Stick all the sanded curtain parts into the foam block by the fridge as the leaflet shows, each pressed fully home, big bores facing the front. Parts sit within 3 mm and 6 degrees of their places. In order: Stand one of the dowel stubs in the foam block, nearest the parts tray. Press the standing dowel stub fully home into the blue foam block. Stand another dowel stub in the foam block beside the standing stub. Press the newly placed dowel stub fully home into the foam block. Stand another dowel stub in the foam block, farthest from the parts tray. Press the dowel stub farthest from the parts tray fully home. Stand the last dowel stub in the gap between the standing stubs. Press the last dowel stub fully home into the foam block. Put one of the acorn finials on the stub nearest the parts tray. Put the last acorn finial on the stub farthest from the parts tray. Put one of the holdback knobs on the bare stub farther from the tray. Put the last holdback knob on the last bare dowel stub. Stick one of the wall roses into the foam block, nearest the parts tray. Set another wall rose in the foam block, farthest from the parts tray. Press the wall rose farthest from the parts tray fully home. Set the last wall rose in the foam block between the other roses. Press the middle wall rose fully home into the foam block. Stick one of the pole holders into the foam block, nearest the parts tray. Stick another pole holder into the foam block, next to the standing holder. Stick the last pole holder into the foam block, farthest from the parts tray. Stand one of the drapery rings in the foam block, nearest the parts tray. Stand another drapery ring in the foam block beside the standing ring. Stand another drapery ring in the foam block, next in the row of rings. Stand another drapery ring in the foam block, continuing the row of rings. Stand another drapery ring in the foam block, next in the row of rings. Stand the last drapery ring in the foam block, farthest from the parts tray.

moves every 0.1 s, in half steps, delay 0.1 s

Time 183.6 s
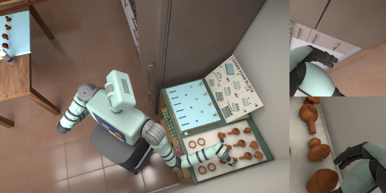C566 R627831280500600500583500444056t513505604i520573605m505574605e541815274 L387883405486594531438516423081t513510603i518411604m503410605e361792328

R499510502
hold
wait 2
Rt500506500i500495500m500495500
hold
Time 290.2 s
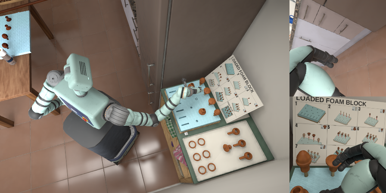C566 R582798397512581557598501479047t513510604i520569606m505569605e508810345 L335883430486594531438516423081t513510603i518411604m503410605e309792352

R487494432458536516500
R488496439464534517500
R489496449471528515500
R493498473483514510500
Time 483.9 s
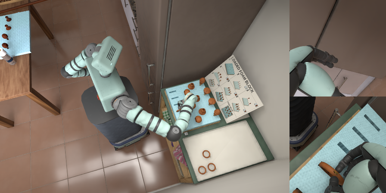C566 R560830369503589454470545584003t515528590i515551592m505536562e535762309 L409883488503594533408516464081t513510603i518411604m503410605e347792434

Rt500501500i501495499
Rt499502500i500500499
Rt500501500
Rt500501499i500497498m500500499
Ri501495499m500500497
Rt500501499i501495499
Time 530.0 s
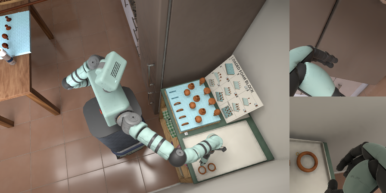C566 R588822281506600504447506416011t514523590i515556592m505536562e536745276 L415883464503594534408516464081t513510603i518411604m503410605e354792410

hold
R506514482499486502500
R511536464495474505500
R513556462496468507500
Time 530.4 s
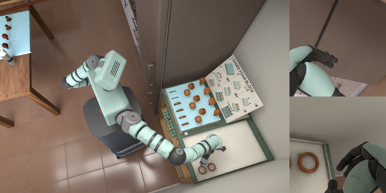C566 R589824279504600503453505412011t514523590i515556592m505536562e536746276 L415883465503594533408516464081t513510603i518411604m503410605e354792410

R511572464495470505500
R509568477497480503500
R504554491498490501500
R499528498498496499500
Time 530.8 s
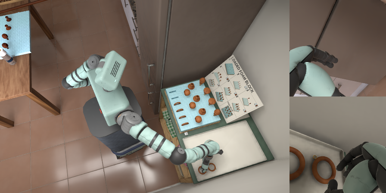C566 R591839272499600501469500405011t514523590i515556592m505536562e538754278 L415883465503594533408516464081t513510603i518411604m503410605e354792410

hold
hold
R499496502
R499500502
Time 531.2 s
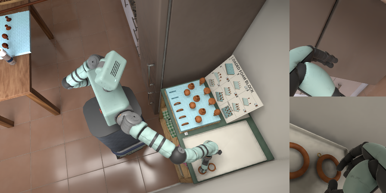C566 R591841272500600500470500405011t514523590i515556592m505536562e538757279 L415883465503594533408516464081t513510603i518411604m503410605e354792410

R500512500502502499500
R502526499502504499500
R500528500
R499524502
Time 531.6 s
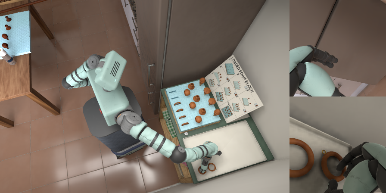C566 R592846272500600501469501405011t514523590i515556592m505536562e539760280 L415883465503594533408516464081t513510603i518411604m503410605e354792410

R499512502
hold
R498500501
hold
Rt500502500i500498501
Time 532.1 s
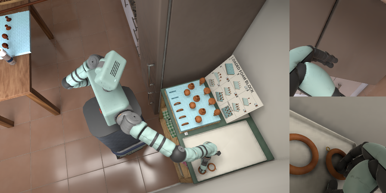C566 R591848272500600500469501405010t515523590i515555591m505536562e539762281 L415883465503594533408516464081t513510603i518411604m503410605e354792410

Rt500505500i500496501
hold
Ri500496501
Ri500496501
Rt500501500i500496501
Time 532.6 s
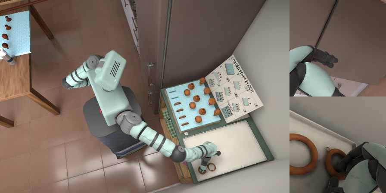C566 R591848271500600500469501405004t515527590i515551591m505536562e539762281 L415883465503594533408516464081t513510603i518411604m503410605e354792410

Rt500502500i500496501
Rt500503500i500496500
Rt500499500i500500501
Rt500502499i500498499m500500499
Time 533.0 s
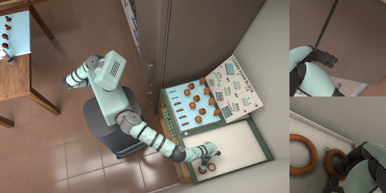C566 R591848271501600500468500405000t515529591i515547591m505536562e539762281 L415883465503594533408516464081t513510603i518411604m503410605e354792410

Rm500500497
R501494502t500503499i500497499
R501486502m500500497
R500480500m500500497
R498478501t501503499
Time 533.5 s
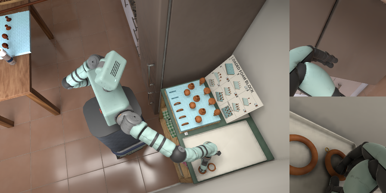C566 R592847272500600501469501405000t514529590i516547591m505536559e539761281 L415883465503594533408516464081t513510603i518411604m503410605e354792410

R497484503
Rm500501499
hold
R500496500
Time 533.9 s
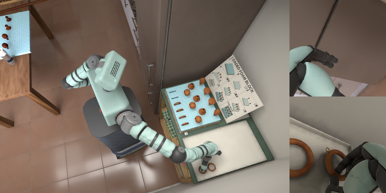C566 R591845272500600501469501405000t515529590i515547591m505536557e539759280 L415883465503594533408516464081t513510603i518411604m503410605e354792410

hold
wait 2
R500494500
hold
R498496501
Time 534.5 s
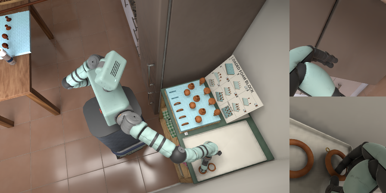C566 R592845271500600501469501405000t515529590i515547591m505537556e539759280 L415883465503594533408516464081t513510603i518411604m503410605e354792410

hold
hold
R497474505500502500500
R495448512500504500500
R489432528498512501500
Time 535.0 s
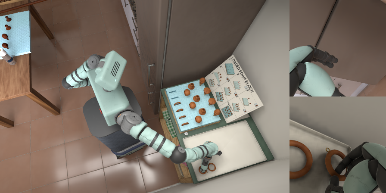C566 R592843272500600501468501405000t515529590i515547591m505537556e538758280 L415883465503594533408516464081t513510603i518411604m503410605e354792410

R482424548498520501500
R474430567501528502500
R471442580501532502500
R469456589499536502500
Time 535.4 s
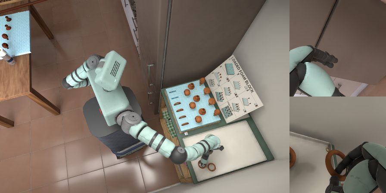C566 R588828281501600500455501411000t515529590i515547591m505537556e538749279 L415883465503594533408516464081t513510603i518411604m503410605e354792410

R466468592499538502500
R465476596501540502500
R465482596501540502500
R464490598501540502500
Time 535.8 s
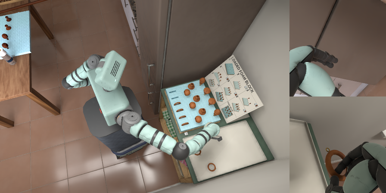C566 R581820301501600499432500427000t515529590i515547591m505537556e541747284 L415883465503594533408516464081t513510603i518411604m503410605e354792410

R464494598501540502500
R464496598501540502500
R464498598501542502500
R464498598501542502500
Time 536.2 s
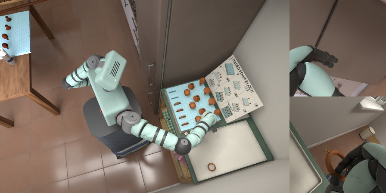C566 R573819322500600499413499450000t515529590i515547591m505537556e545750290 L415883465503594533408516464081t513510603i518411604m503410605e354792410

R463498596501540502500
R463498596502540501500
R464498598502540501500e506552530
R465500598502540501500
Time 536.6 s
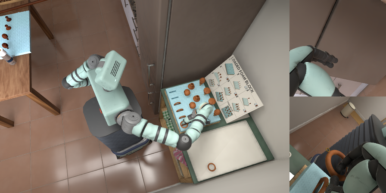C566 R566819344499600498402499479000t515529590i515547591m505537556e547758297 L415883465503594533408516464081t513510603i518411604m503410605e354792410

R465500596503542503500
R463502596501542502500
R463504596501540502500
R463506596502540501500
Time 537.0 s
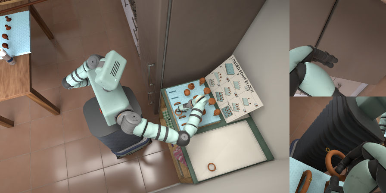C566 R558819365498600499400498509000t515529590i515547591m505537556e548769305 L415883465503594533408516464081t513510603i518411604m503410605e354792410

R465508596502540501500
R466516592502538501500
R469522580502534501500e481556540
R477528554502524501500
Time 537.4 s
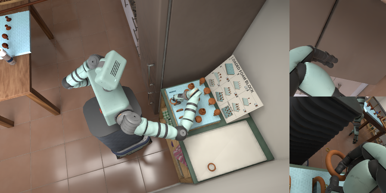C566 R551822386497600499407497537000t515529590i515547591m505537556e546780315 L415883465503594533408516464081t513510603i518411604m503410605e354792410

R488530526502512499500
R496520507
R498506501502502499500
hold
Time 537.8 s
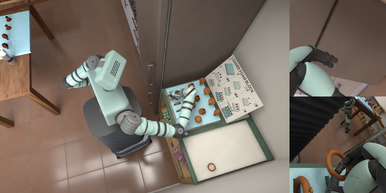C566 R548828394497600500412497547000t515529590i515547591m505537556e544787319 L415883465503594533408516464081t513510603i518411604m503410605e354792410

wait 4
R498498499
hold
R499498498
Rt500502499i501497498
hold
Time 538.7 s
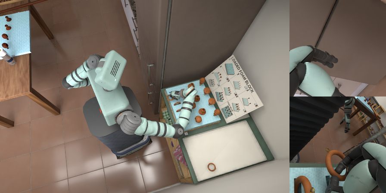C566 R548828393497600501412497548000t515529590i515547591m505537556e543787318 L415883465503594533408516464081t513510603i518411604m503410605e354792410

R500506500501500502500
R500520500501498504500
R501528502501496504500
R501530502501496504500
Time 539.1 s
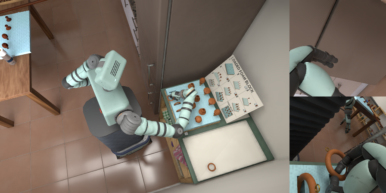C566 R548832394495600501412495547000t515529590i516547591m505537556e543788319 L415883465503594533408516464081t513510603i518411604m503410605e354792410

R500522500
hold
hold
hold
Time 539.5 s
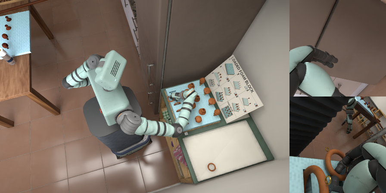C566 R548836394493600501411493546000t515529590i516547591m505537556e542790321 L415883465503594533408516464081t513510603i518411604m503410605e354792410

Rt500501500i500499500
Rt500501500i500499500
Rt500499500i500501500
Rt500498500i500502500
Rt500497500i500503500
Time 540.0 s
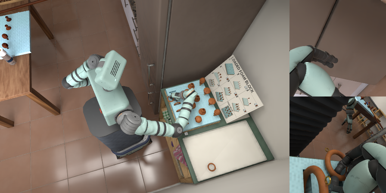C566 R548836394493600501411494546001t515529591i516547592m505537556e542790321 L415883465503594533408516464081t513510603i518411604m503410605e354792410

Rt500497500
Rt500496500i499506500m500500502
Rm500499504
Ri499504500m500500504
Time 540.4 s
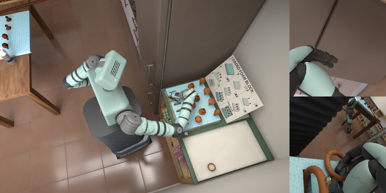C566 R548836394493600501411494546007t515525590i516551592m505537557e542790321 L415883465503594533408516464081t513510603i518411604m503410605e354792410

Ri499502500m500500504
hold
hold
R500486500
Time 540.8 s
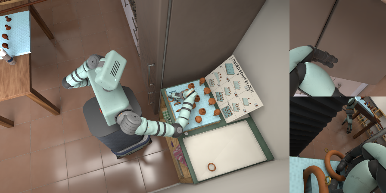C566 R548836394493600501411494546010t515523590i514556592m505537562e542790321 L415883465503594533408516464081t513510603i518411604m503410605e354792410

R499470498500502500500
R499446496501506504500
R499430496504512507500
R496436493510528514500
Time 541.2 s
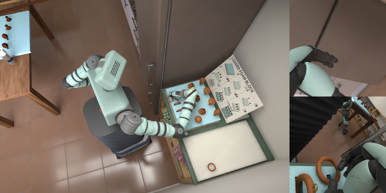C566 R548827394492600502413492549010t515523590i514556592m505537562e543787319 L415883465503594533408516464081t513510603i518411604m503410605e354792410

R493454487516544521500
R490472484521550524500e456560441
R492484484522552521500e442570443
R490494484523552519500
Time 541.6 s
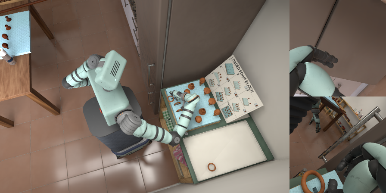C566 R547819392481596519435473572010t515523590i514556592m505537562e538794309 L415883465503594533408516464081t513510603i518411604m503410605e354792410

R486500487527550518500
R486500487529550515500
R486502485528552511500
R486502485529552507500
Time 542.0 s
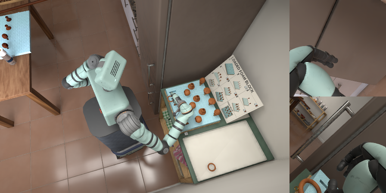C566 R544818390483588545470452583010t515523590i514556592m505537562e522809298 L415883465503594533408516464081t513510603i518411604m503410605e354792410

R486504487530552505500
R484508488532552502500
R484516488533552500500
R485530489530552496500
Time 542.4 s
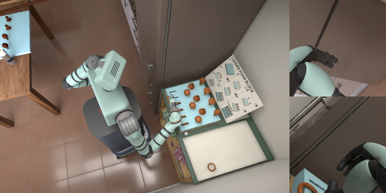C566 R542819387503574567504433574010t515523590i514556592m505537562e496822293 L415883465503594533408516464081t513510603i518411604m503410605e354792410

R483542492527548493500
R488550493519536493500
R495550495510522497500e444500508
R499532498
